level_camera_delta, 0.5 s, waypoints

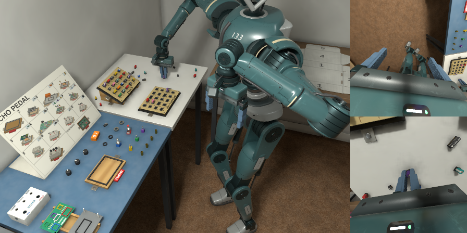R -104 947 1480, 0 100 0, -95 0 30, 9. L 124 608 719, 0 100 -1, -68 0 73, 110. Base. Camera 1817, -3 65 76, 100 4 0

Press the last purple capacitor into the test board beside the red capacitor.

R460467387500437500491 L500500500
